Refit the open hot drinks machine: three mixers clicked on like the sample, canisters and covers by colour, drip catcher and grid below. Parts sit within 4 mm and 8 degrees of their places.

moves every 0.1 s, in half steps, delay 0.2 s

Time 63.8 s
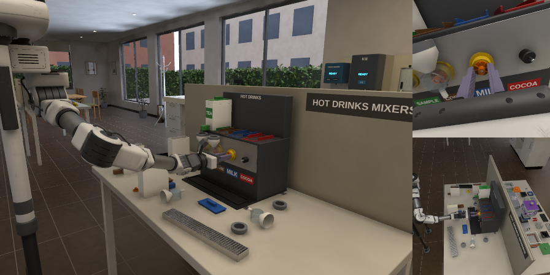C512 R523582540580499560560501420024e428548436

R482500484
R458498471e472488465
R427490468493500503500e470456450
R404480475485500505536e475422448
R393474498473500513500e505372473
R395474525462502518500
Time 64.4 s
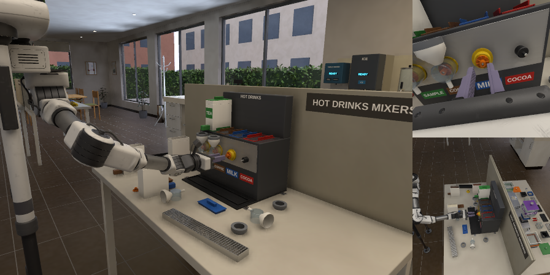C512 R514581535580501560560500420024e423545430

R400478550457504522500e563324559
R405482565461506525500e570340595
R411486578463506524500e565380613
R415490587465506525500e557426617
R421494595470508525500e557472617
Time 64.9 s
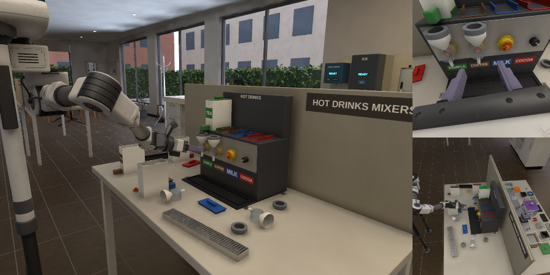C512 R484575544577537551560484421060e436501442

R425500600474508525500e556492622
R429508602475508527500e547494637
R432512605477508526500e536494647
R436516608479506525500e525504645
R440522608482506526500e515516639
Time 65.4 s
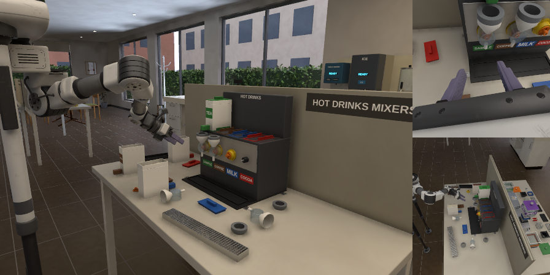C512 R464576569568566533560477423060e449496477

R445528608484508527500e506528634
R448532609484508527500e497538630
R448538609485506529500e488542623
R449542608488506530500e480548616
R453548606489506532500e474556608
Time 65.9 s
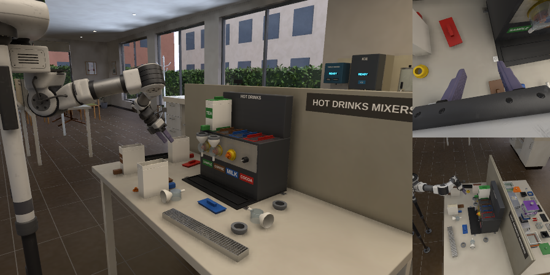C512 R450582595553583517560478423060e450502507

R454554604489506534500e467562602
R457560600490504536500
R459564597491504537500
R464572588491504537500
R468576577494502534500
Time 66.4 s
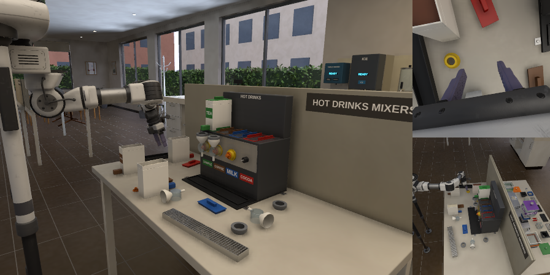C512 R436597626522598503562488422060e439522541

R480568551498500523500e448554553
R490554527502500513500e468534531
R501528511
hold
R504500500500500500500
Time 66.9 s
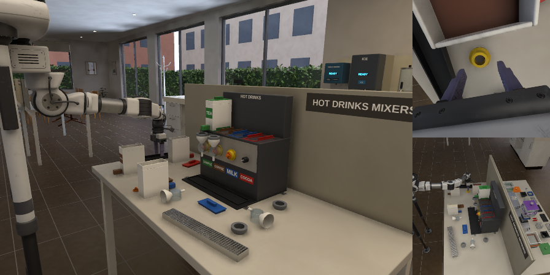C512 R429614640499600498562499421060e427535554

hold
hold
R501528502
R503552501502500499460
R500552500502500499460
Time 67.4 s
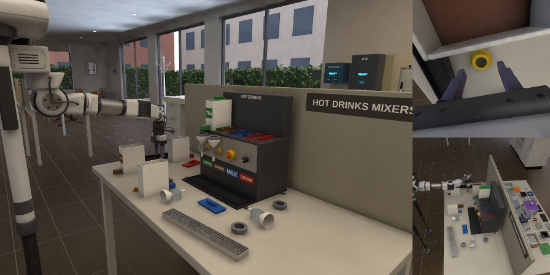C512 R429615641498600498562500421060e427535554

R501530502502500499460
R500514500500500500460
R500504500500500500461
hold
hold
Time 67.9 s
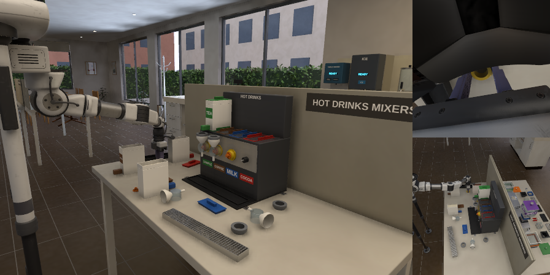C512 R429624641499600499562500421038e424540555

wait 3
R502482499
R501456497501500497500e519470489
R504434485509500487500e548450462
R502428471518500476500e566440433
R502430453523500469500e570436418
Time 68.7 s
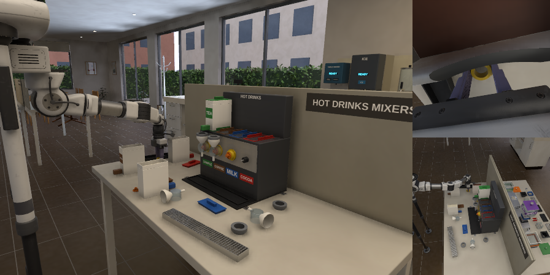C512 R430618641501600500562500421038e426538554

R501436437528500465500e563434417
R497442424529500462500e554434413
R494444412529500462500e542442416
R492440409529500462500e533444420
R494444408529500462500e524454429
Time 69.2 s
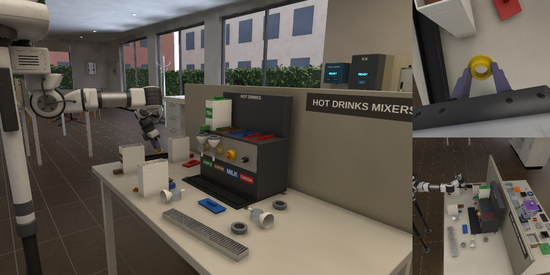C512 R430598622536589527561499421038e445517529

R495440410529500462500e516460439
R494440412529500462500e511468448
R493446424525502468500e509474458
R494460441513502481500e505482469
R495476462505500491500e501484479
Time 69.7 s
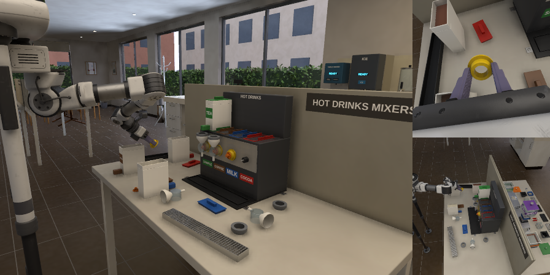C512 R429584600560565547561500421038e450508515

R499490483
R500498496
hold
hold
hold
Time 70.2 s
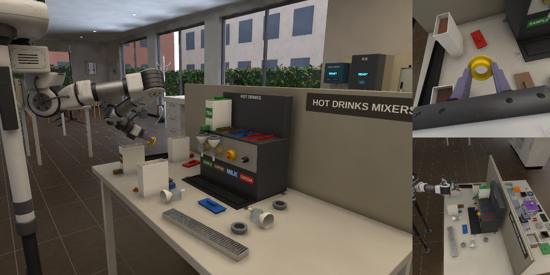C512 R428579593564559549561500421037e450505509

hold
B500498500
B500495500
B501491500
B502486500
B502482500
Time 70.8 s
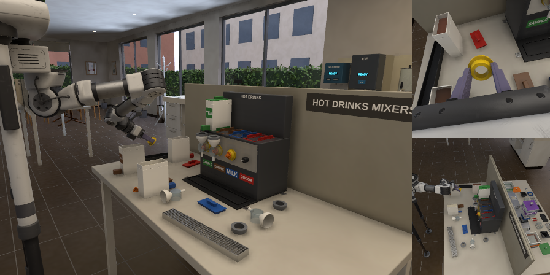C512 R429579592564559549561500421037e451505508

B502478499
B503474499
B503471500
B503468500
B504465500
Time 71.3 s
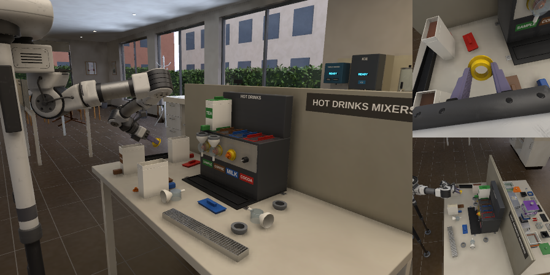C512 R438579583564559549561500421037e460505499

B504463499
B504461499
B504459499
B505457500
B505456500
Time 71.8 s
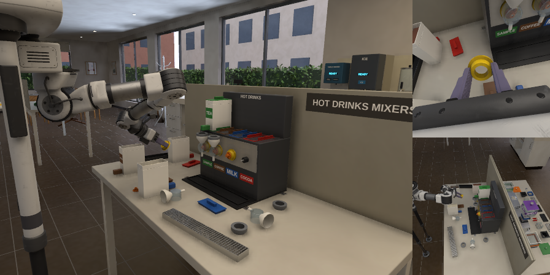C512 R453579568564559549561500421037e474505484

B505456500
B504456499
B504456499
B504456499
B505457500
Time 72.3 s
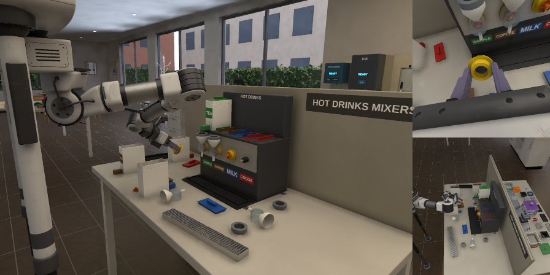C512 R468579552564559549561500421037e488505470

B505459500
B504461499
B504463499
B504465500
B503468500
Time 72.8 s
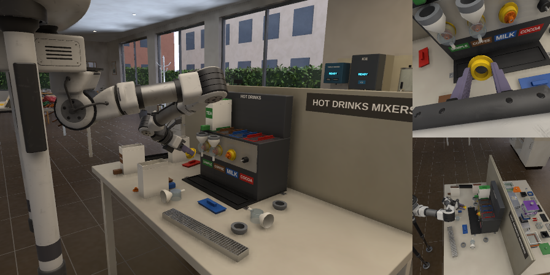C512 R483579535564559549561500420037e503505453

B503471499
B503475499
B502478500
B501482500
B501486500
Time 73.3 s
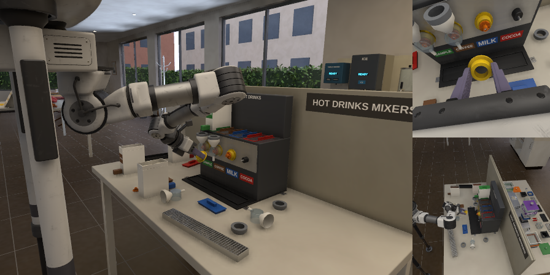C512 R495579522564559549560500420037e516505438

B501491500
B501495500
hold
hold
R523506492506500493500
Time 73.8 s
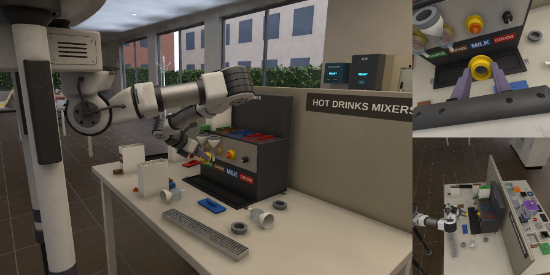C512 R498579519564559549560500420037e519505435

R549514481513500485500
R577518477527500472500e509524463
R594518478538502458500e508544474
R600512482540500448500
R598506487535500448500e507576468
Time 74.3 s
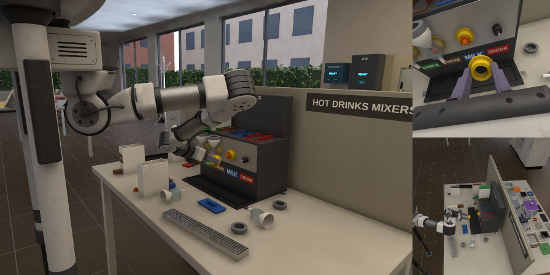C512 R513583515574536557560503420037e521511428

R579498498526498461500
R557496508515498475500e500556467
R531496510506500488500
R511500504
hold
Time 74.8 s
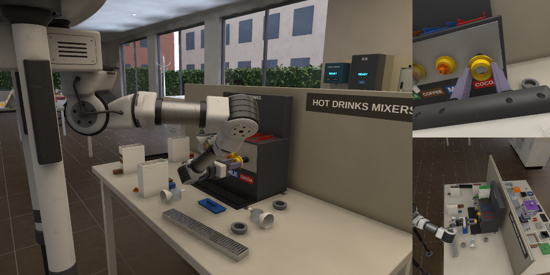C512 R531583515580501560560501420037e522523422

hold
R504498514502500499500e499518494
R512498525e498532487
R521500525
R524498522
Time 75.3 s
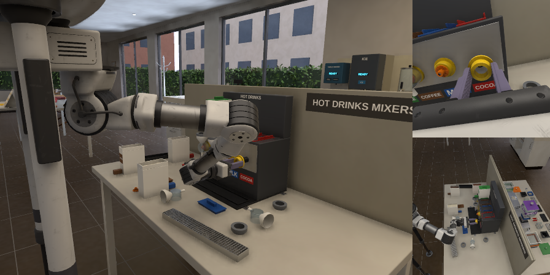C512 R532583517580500560560501420037e522527421

R525498519
R522500518
R522500518
R518500516e500498509
R515500513e501492511
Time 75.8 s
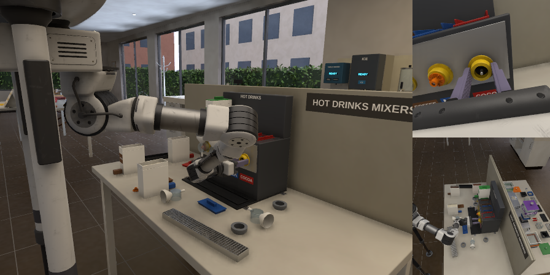C512 R539583523580499560560501420037e522530421

R515500513
R516500515
hold
hold
R505500506
R497500499
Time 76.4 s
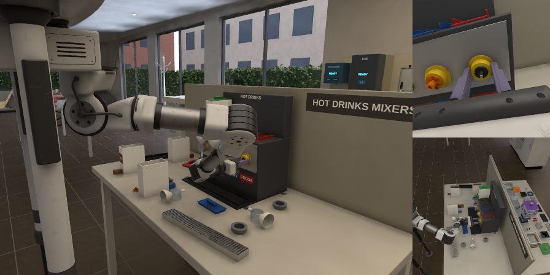C512 R540583523580499560560501420037e522529422

R495500498
R495500498
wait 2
R496500500500500500513
R498500501
hold
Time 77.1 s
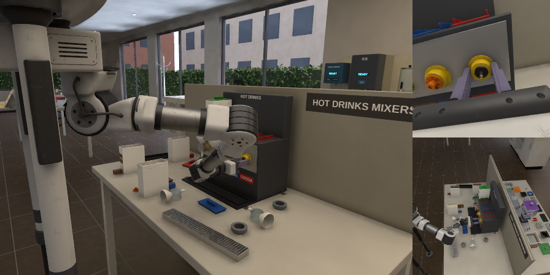C512 R540583523580499560560501420037e522530421

hold
hold
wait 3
R482500486e500498496
R460502472499500503500e501496488
R435508466488498512500e500490487
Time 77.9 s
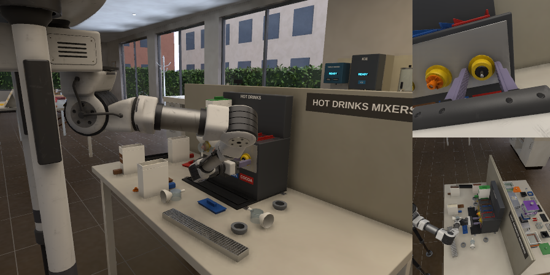C512 R539583523580499560560501420050e522529421

R415516470478496524516e503480483
R398522475470496534500e502480495
R390528483465496539500e502486508
R384532489464496541500e500500522
R381532492466498540500e498512538
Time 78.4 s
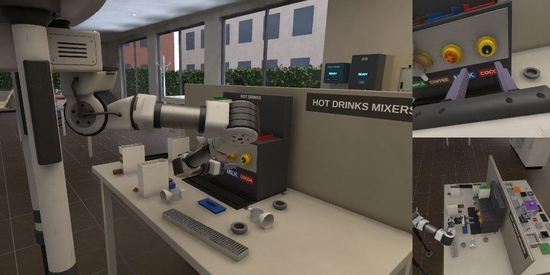C512 R521586516577521561562500422050e522526419

R380532495466498540500e496520548
R379532497466500540500e492530562
R381534501466502540500e488540568
R385534506465502543500e482548566
R399538510464504546500e482550555
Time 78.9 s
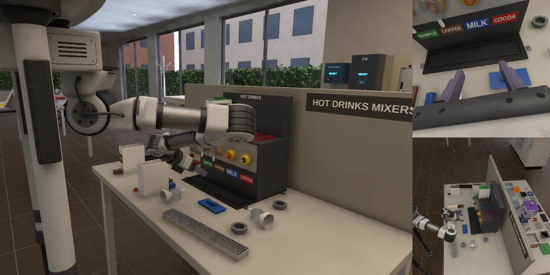C512 R489594513559564549565498424066e521530429

R415542512466504545500e479550545
R444542513476502533500e482540528
R473540513485502520500e489530514
R490526507494502510500e494516505
hold
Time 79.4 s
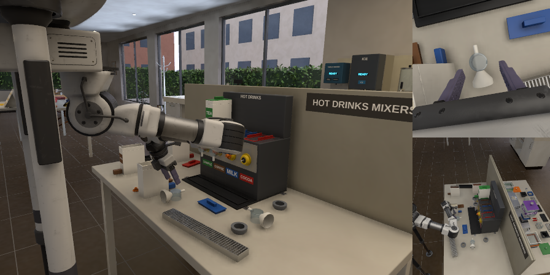C512 R465604516530592524564500423066e516542443

hold
hold
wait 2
R503498501
hold
hold
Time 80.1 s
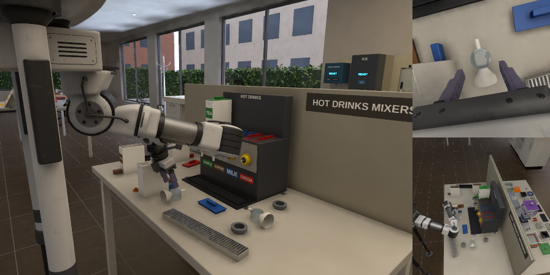C512 R464607517526594521563500423066e515544444

hold
R507526506500498500500
R512550512
R515558513
R515550513500498500460e496514500
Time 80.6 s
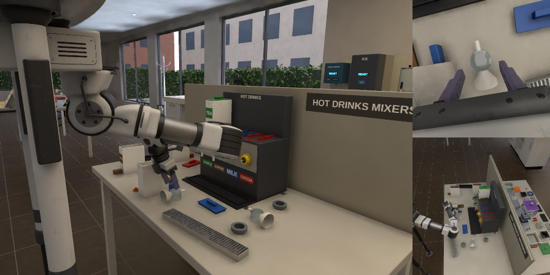C512 R465612518526594522564500423066e515547443

R511536508500498500460e496508502
R507522506500500500460e498506501
R503510501
R500504500500500500460
R500500500500500500460
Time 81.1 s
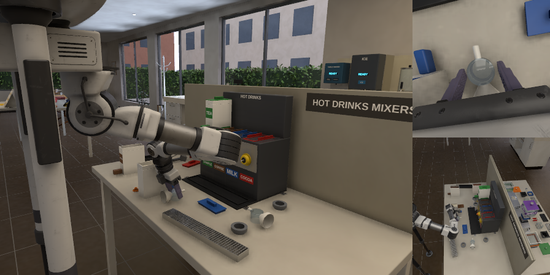C512 R468621520526594522564500423052e514549444

R500500500500500500490
R500500500500500500490
R500500500500500500490
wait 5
R500480500500498500500
R504460498498492496500
R509458491494474487500
R514468487488456479500e512442512
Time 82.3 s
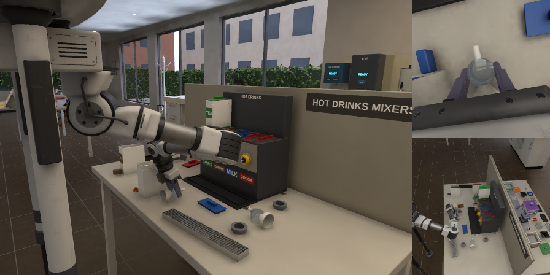C512 R468617520526594522566499425045e514547443

R516476488485446474500e511428519
R520480491482442471500
R523482492481442469500
R525480492478442468500
R528480493478442468500e497428521
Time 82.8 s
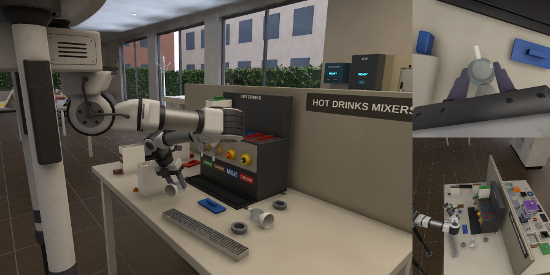C512 R473610517537590525590472466045e517530448

R531478496476444467500e493426523
R534476502475446465500e490426525
R536474505475446465500e488426521
R537474507473446466500e484430518
R539472508472448465500e479432521
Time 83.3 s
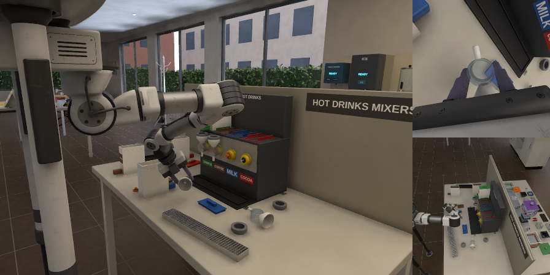C512 R480605516549583528582446517045e515515452

R541472512471450463500e483454515
R540472514470450461500e496474500
R543472517470452461500e504494489
R544470519470452459500e507500486
R543470520470454459500e505498487
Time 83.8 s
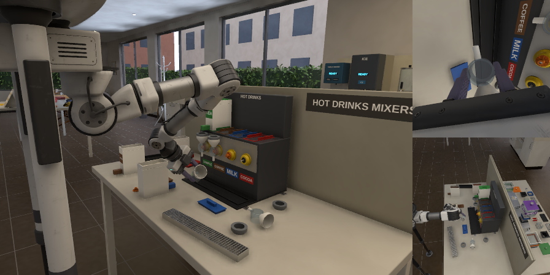C512 R492597520561571535536436568045e512500455

R543472521471456456500e508504485
R543472521470456455500e511514481
R542474522468458455500e506506488
R539474521469460453500e506504488
R539474521470460450500e506508488
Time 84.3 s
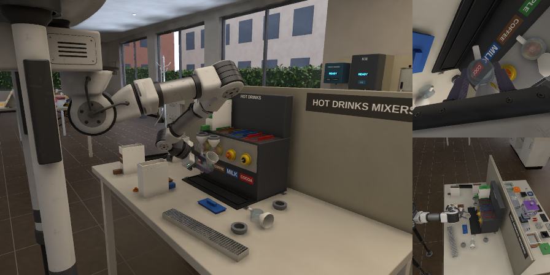C512 R503591525570558543485453587045e514501452

R539478521470464450500e507508488
R536482520473468453500e507512488
R534486520480476463500e508516485
R528490518486484476500e505506491
R517496512e501498497
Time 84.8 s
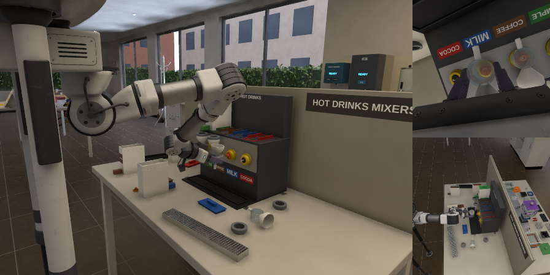C512 R514585531575538555443495582045e516504448

R506498504498498496500
R500500500
hold
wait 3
R497500499
hold
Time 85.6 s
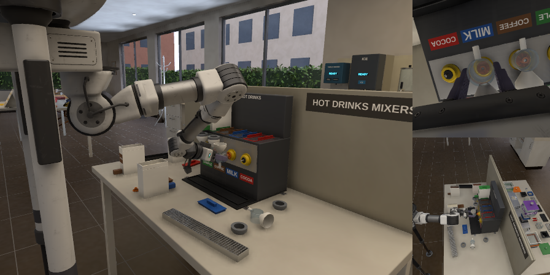C512 R516584533575535556440500580045e516504448

hold
hold
R508500507
R518498514
R522500518
R524500518
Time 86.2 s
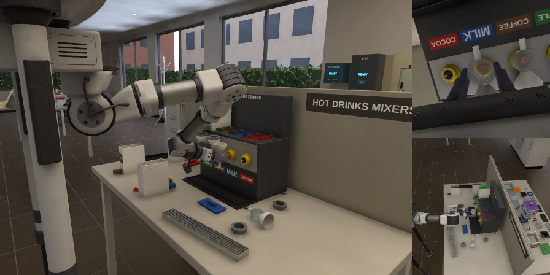C512 R517584533575535556440500580045e516504448

R522500518502498499500
R521498517e504512494
R519500513500500500500e507520488
R519500511e507520488
R518500514e504512494
